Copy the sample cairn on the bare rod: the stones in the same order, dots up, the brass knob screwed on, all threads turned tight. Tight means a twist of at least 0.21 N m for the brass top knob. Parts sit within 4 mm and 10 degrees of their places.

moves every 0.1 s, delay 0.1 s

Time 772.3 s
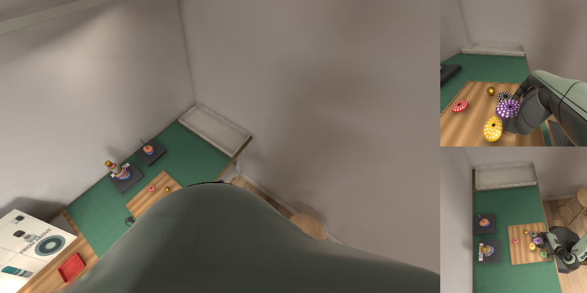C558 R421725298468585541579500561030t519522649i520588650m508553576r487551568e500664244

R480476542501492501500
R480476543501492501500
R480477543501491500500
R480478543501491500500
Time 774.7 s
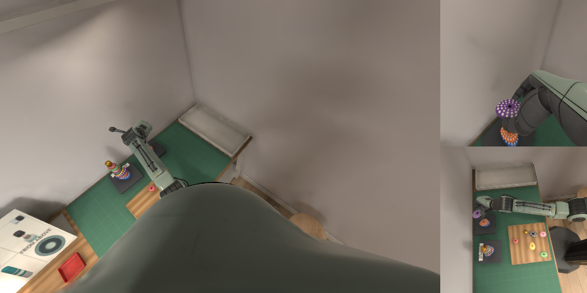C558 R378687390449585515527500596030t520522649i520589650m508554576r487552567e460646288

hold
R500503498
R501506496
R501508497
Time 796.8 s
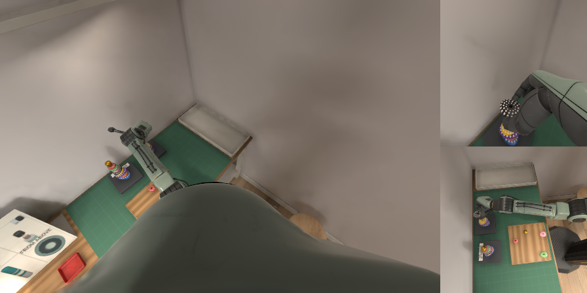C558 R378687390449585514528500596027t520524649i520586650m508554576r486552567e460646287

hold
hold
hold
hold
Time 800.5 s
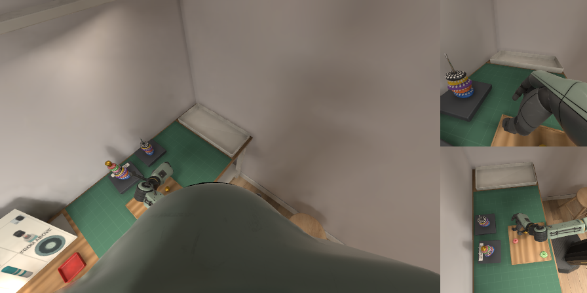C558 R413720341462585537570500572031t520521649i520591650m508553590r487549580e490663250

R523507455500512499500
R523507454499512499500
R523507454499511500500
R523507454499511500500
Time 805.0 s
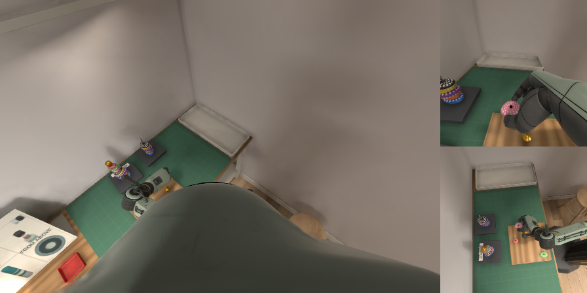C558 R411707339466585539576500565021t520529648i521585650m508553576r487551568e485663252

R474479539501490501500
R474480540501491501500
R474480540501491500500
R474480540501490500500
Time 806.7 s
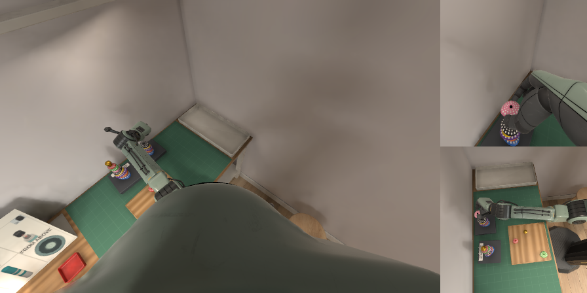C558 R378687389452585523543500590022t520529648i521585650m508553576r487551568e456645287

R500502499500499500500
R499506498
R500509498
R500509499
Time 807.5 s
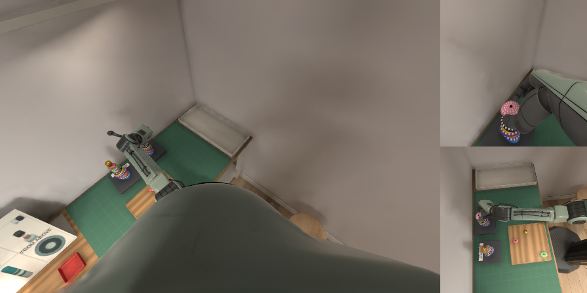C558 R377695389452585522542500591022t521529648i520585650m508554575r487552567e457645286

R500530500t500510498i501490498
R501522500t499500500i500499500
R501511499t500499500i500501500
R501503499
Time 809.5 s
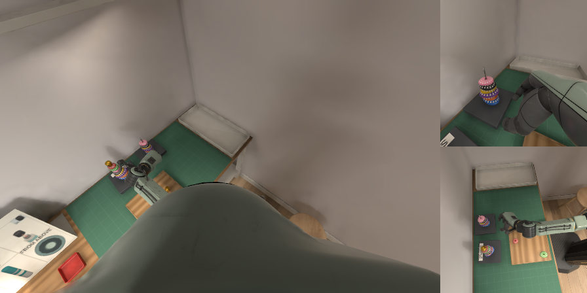C558 R394711353454583531555500583031t520522649i519591650m508552589r487548579e479661258

R510512449500503501500
R509512449500503501500
R509512450500503501500
R510512450500502501500
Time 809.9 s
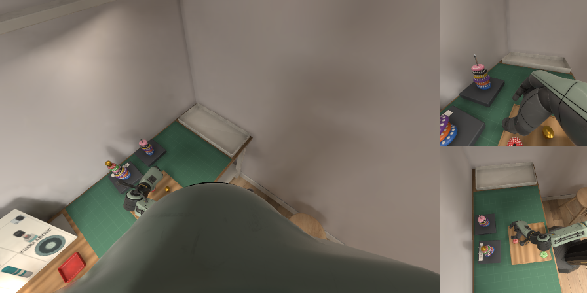C558 R399715331454582535560500580031t520522649i519591650m508552589r487548579e489663249

R511511449500501501500
R512510449501501501500
R512511450500501501500
R512511450500500502500
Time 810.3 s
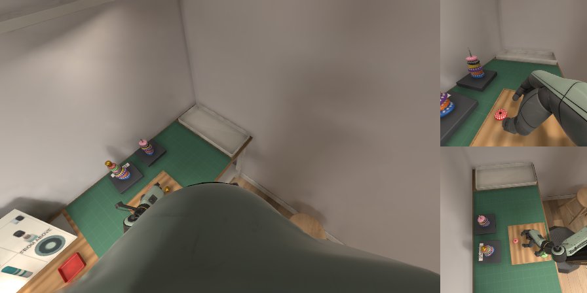C558 R404720309454580537562499578031t520522649i519591650m508552589r487548579e498664245

R513510450
R514509450500499501500
R515509451500499501500
R515509453500499501500
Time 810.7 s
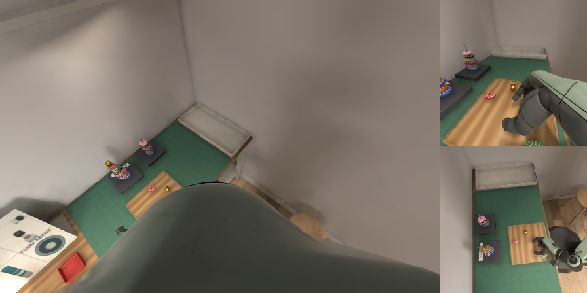C558 R410724287452579538562500578031t520522649i519591650m508552589r487548579e506664245

R515509456500498501500
R512507464
R509505475499499500500
R505503486499499500500
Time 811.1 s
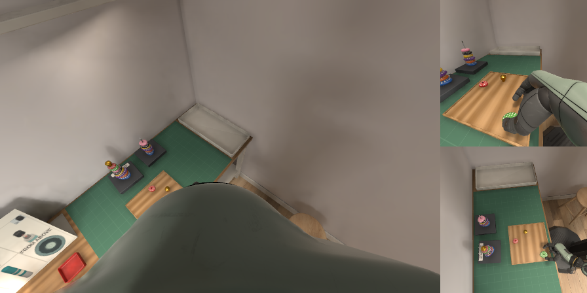C558 R416726269450577539561500579031t520522649i519591650m508552589r487548579e507663248

hold
hold
R500500500
hold
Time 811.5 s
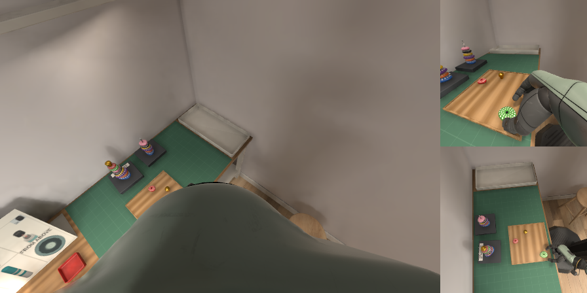C558 R417727267450578538560500580031t520522649i519591650m508552589r487548579e508663248

R499502502
R495506507
R494512509
R494520508
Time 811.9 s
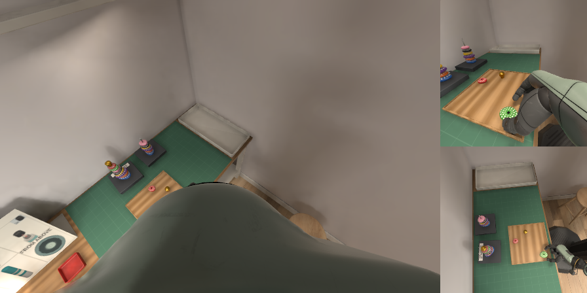C558 R416730269450578538560500580031t520522649i519591650m508552589r487548579e506664247

R496522505t500503500i501497500
R499516502t500505500i501495500
R501509500i500495500
Rt500504500i500496500
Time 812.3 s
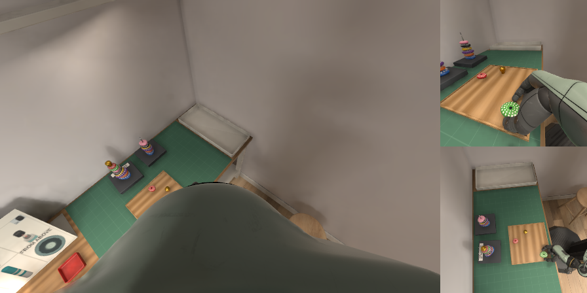C558 R415737271450578538560500580025t520525649i520587650m508552589r487548579e504664246

Rt500499500i499500500
Rt500506499i501493499m500500499r500500499
Rt500514497i502485497m500500496r500500496
Rt501520495i503480495
R500500500t501519496m500500496r500500496
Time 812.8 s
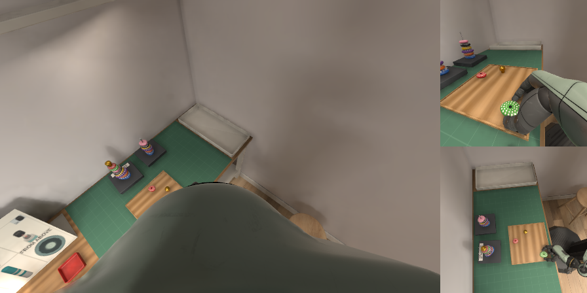C558 R415737271450578538560500580023t520527648i520585650m508552587r487548577e504664246

Rt501520495i503480495m500500496r500500497
R500499500t501520496m500500496r500500497
R499498500m500500496r500501497
R499497500m500500496r500501497
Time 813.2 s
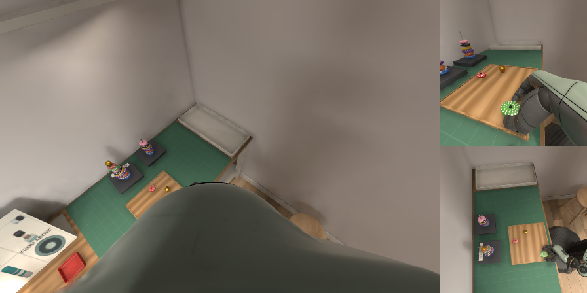C558 R415737271450578538560500580022t520527648i520585650m508552582r487548573e504664246

R499494502
R498489506m500501497r500501497
R495484515500499500500
R490479526500498500500
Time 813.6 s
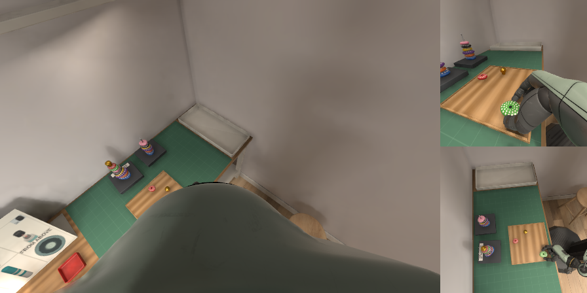C558 R414734273450578537560500580022t520527649i520585650m508553577r487550569e505664246

R486476536501498500500m500501499r500502499
R484476542501498500500
R483476545501497500500
R483476547501497501500
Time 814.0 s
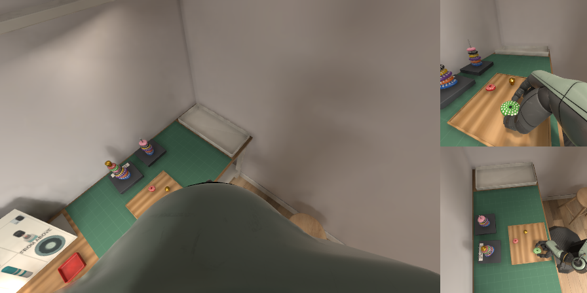C558 R407724289449578535557500582023t520527649i520585650m508554576r487552568e505664245

R484477547501497501500
R485478547501497501500
R485478548501497500500
R485478548501496500500
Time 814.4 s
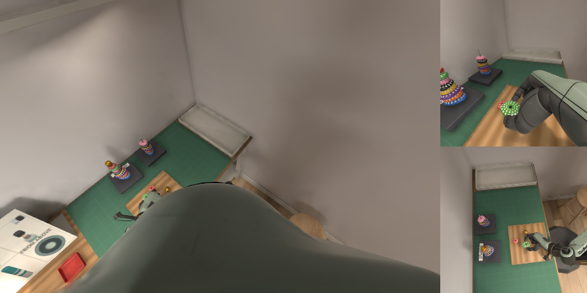C558 R400714310447578532552501585023t520527649i520585650m508554576r487552568e499664244

R484479548501496501500
R485479549501496501500
R486479549501496500500
R486480549501496500500
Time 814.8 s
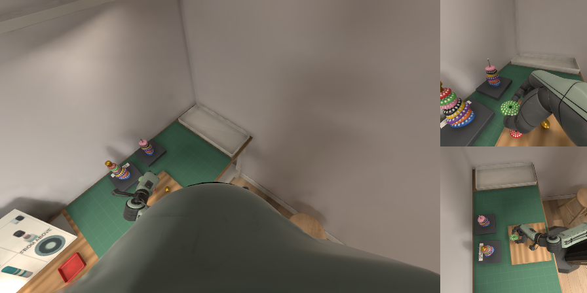C558 R393705332444578528546501589023t520527649i520585650m508554576r487552568e489663250

R486481549501496500500
R487481550501496500500
R487480550501496500500
R487481550501495501500t503520495
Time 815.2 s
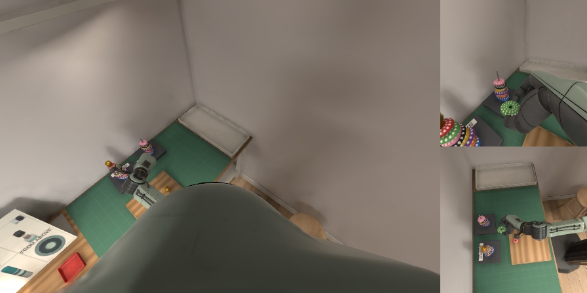C558 R387696353443578525540500592023t520527649i520585650m508554576r487552568e478660260

R488482550500495501500
R488483551500495500500
R488484549501495500500
R490488545501495500500
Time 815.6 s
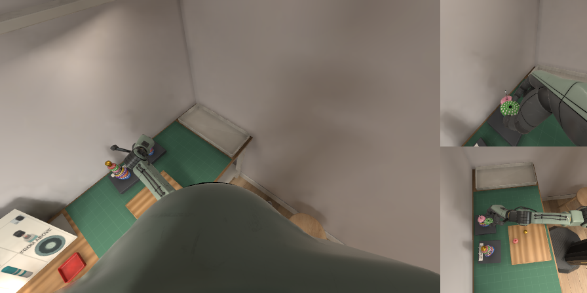C558 R381689376441578520532500595023t520527648i520585650m508554576r487552568e468654276

R493493535500496500500
R495498523
R497501512
hold
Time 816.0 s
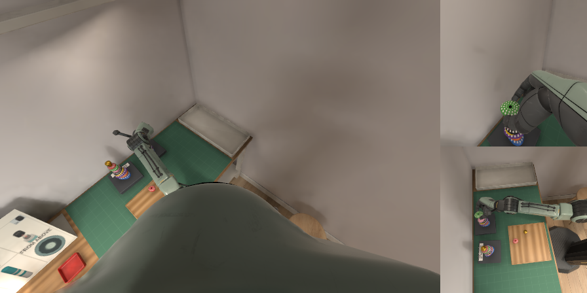C558 R378687389440578517528500596023t520527648i520585650m508554576r487552568e464649284

hold
hold
R500500500500499500500
hold
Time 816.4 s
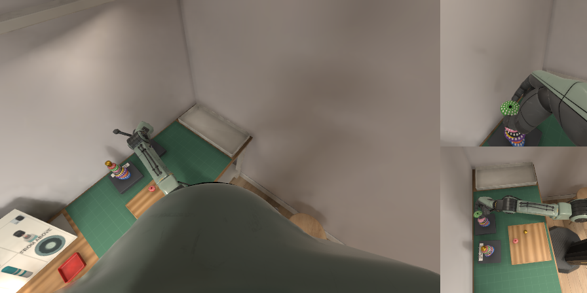C558 R378687389440578517528500596023t520527648i520585650m508554576r487552568e464649285

hold
R501503499
R501506499
R501509499
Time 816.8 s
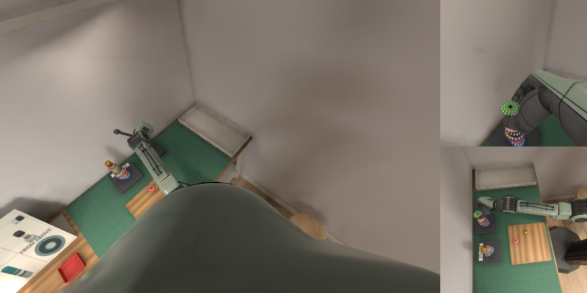C558 R378688389440578517527500596023t520527648i520585650m508554576r487552568e464649284

R500509499
R500510500
R500512500
R500517500
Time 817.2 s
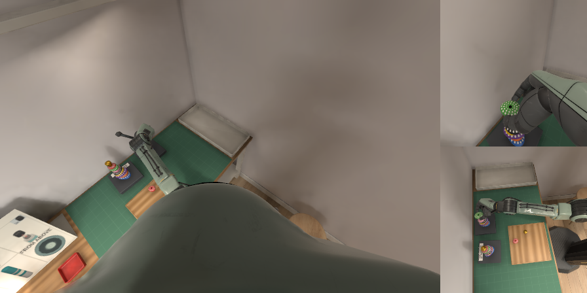C558 R378693389440578517527500596023t520527648i520585650m508554576r487552568e464649284

R500522499t501515497i501485497
R500519500t500505499i500495499
R501513500t500499500i501500500
R501506500i501500500
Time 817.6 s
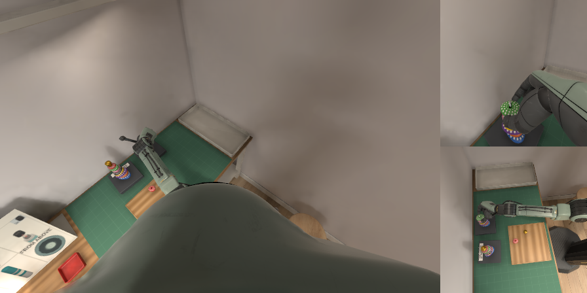C558 R378701389440578517527500596024t520527649i520586650m508554576r487552568e464649285

Rt500499500i500501500
Ri500501500
Rt500497500i500503500
Rt500496500i500503500
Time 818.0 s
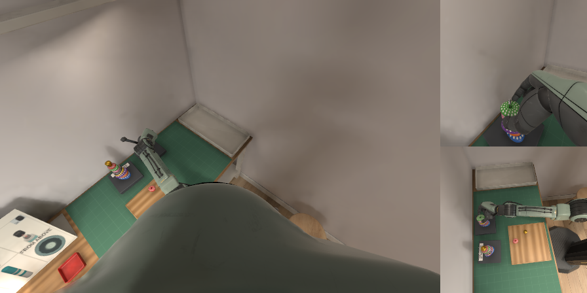C558 R378702389440578517527500596027t520525649i520588650m508554576r487552568e464649285

Rt500497500m500500501r500500501
R501499499m500499506r500498505
R508499497m500500507r500497508
R515500493500501500500t499502500i499499500m499499512r500497510
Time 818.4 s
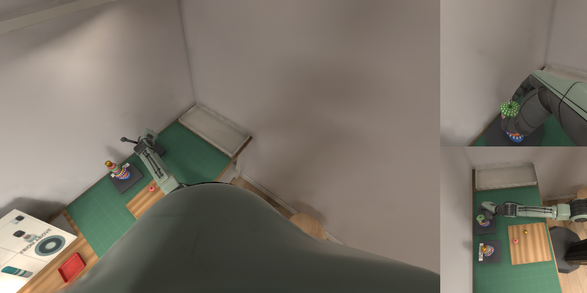C558 R380702389440578517527500596031t520522649i520590650m508553581r487550573e465650284

R520507482500502500500i499500500
R522514470500503499500t500507499i500494499m500499504r500500503
R519519459500503499500t500501500i500499500m500500501r500500501
R514520453500502499500t500502500i500498500
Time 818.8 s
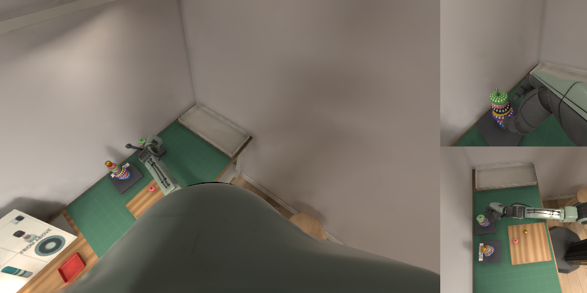C558 R388707376441579519531500595024t520526648i520587649m508552589r487549579e473657272

R511521450t500507499i501493499m500500498r500500498
R509520449499500499500t500499500i500499500m500500501r500500501
R509519449499499499500t500504500i500495500m500500499r500500499
R509519449t499496501i499503501m500501502r500500502
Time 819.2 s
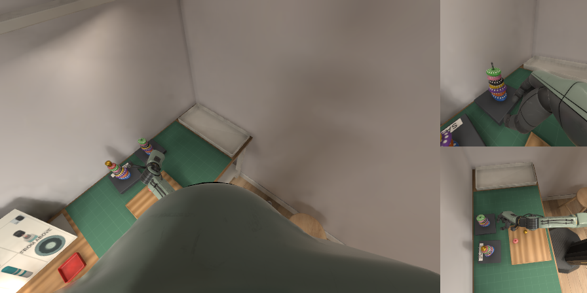C558 R394716354443580519532500595021t520528648i520585650m508552589r487548579e484662257

R509519448499498499500r500500501
R509517449499497499500
R509517452t500498500
R508516457499498500500
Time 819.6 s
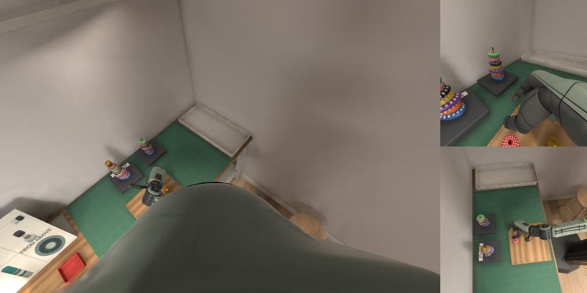C558 R398723332444581518530500595025t519526649i520587650m508553590r487548580e496664246

R506512468499498500500
R504508479
R502504490500499500500
hold
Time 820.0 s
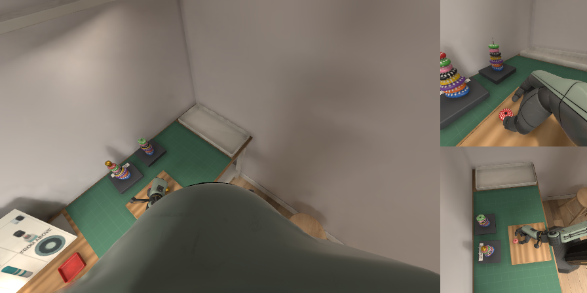C558 R400727322443581517528499596026t519525649i520587650m508553590r487548580e501664243

R500500500499499500500
hold
R500500500
R499501500
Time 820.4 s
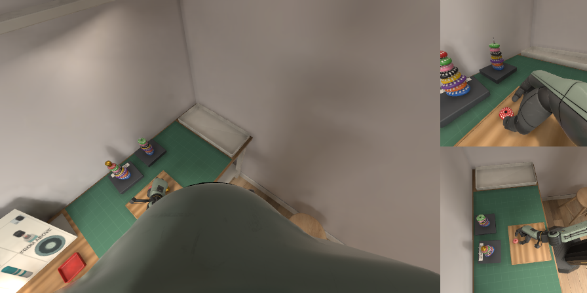C558 R400727322443581516527500596026t519525649i520587650m508553590r487548580e502664243

R495504503
R491508506
R491516507
R493522505t500502500i500498500
